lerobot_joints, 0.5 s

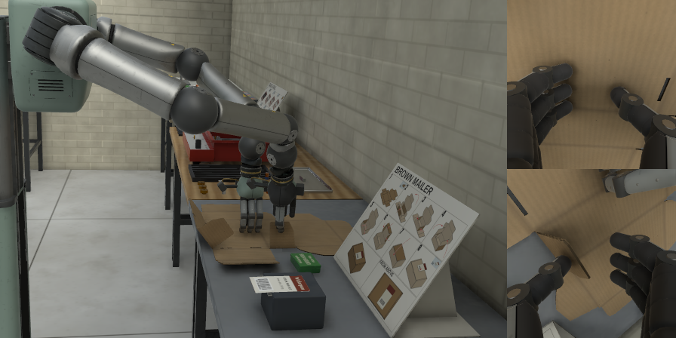R joints 65 28 -81 68 -56 -3 52, 639 -85 875, 16 43 -89, 30 84 45, 41, tips 0 -31 145, 23 28 147, 0 28 147, -23 28 147. L joints 78 4 -114 61 -62 1 59, 567 34 821, 0 0 -100, 0 100 0, 41, tips 0 30 145, 23 -28 147, 0 -29 147, -23 -28 147. Torso joints 829. Base. Camera 252 -1653 1415, 18 95 -24, 98 -17 5
{"right_j1.pos": 65.3, "right_j2.pos": 28.1, "right_j3.pos": -81.1, "right_j4.pos": 67.8, "right_j5.pos": -56.3, "right_j6.pos": -2.8, "right_j7.pos": 51.5, "right_grip.pos": 33, "right_thumb_x.pos": 0.0, "right_thumb_y.pos": -31.3, "right_thumb_z.pos": 145.5, "right_index_x.pos": 23.0, "right_index_y.pos": 27.7, "right_index_z.pos": 146.5, "right_middle_x.pos": 0.0, "right_middle_y.pos": 27.7, "right_middle_z.pos": 146.5, "right_ring_x.pos": -23.0, "right_ring_y.pos": 27.7, "right_ring_z.pos": 146.5, "left_j1.pos": 78.1, "left_j2.pos": 4.1, "left_j3.pos": -114.0, "left_j4.pos": 60.6, "left_j5.pos": -62.3, "left_j6.pos": 1.2, "left_j7.pos": 59.2, "left_grip.pos": 33, "left_thumb_x.pos": 0.0, "left_thumb_y.pos": 29.9, "left_thumb_z.pos": 145.0, "left_index_x.pos": 23.0, "left_index_y.pos": -28.3, "left_index_z.pos": 146.6, "left_middle_x.pos": 0.0, "left_middle_y.pos": -28.9, "left_middle_z.pos": 146.7, "left_ring_x.pos": -23.0, "left_ring_y.pos": -28.2, "left_ring_z.pos": 146.7, "t1.pos": 829.3, "forward.pos": 0.0, "left.pos": 0.0, "turn_left.pos": 0.0}

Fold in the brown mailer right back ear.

{"right_j1.pos": 63.0, "right_j2.pos": 20.7, "right_j3.pos": -82.5, "right_j4.pos": 60.0, "right_j5.pos": -52.7, "right_j6.pos": -3.8, "right_j7.pos": 49.9, "right_grip.pos": 30, "right_thumb_x.pos": 0.0, "right_thumb_y.pos": -27.9, "right_thumb_z.pos": 144.5, "right_index_x.pos": 23.0, "right_index_y.pos": 27.3, "right_index_z.pos": 146.9, "right_middle_x.pos": 0.0, "right_middle_y.pos": 27.3, "right_middle_z.pos": 146.9, "right_ring_x.pos": -23.0, "right_ring_y.pos": 27.3, "right_ring_z.pos": 146.9, "left_j1.pos": 76.2, "left_j2.pos": 2.3, "left_j3.pos": -115.5, "left_j4.pos": 57.5, "left_j5.pos": -61.9, "left_j6.pos": 1.2, "left_j7.pos": 58.9, "left_grip.pos": 21, "left_thumb_x.pos": 0.0, "left_thumb_y.pos": 26.7, "left_thumb_z.pos": 145.0, "left_index_x.pos": 23.0, "left_index_y.pos": -38.2, "left_index_z.pos": 148.8, "left_middle_x.pos": 0.0, "left_middle_y.pos": -26.9, "left_middle_z.pos": 147.8, "left_ring_x.pos": -23.0, "left_ring_y.pos": -29.8, "left_ring_z.pos": 147.7, "t1.pos": 827.8, "forward.pos": 0.1, "left.pos": 0.2, "turn_left.pos": 0.0}
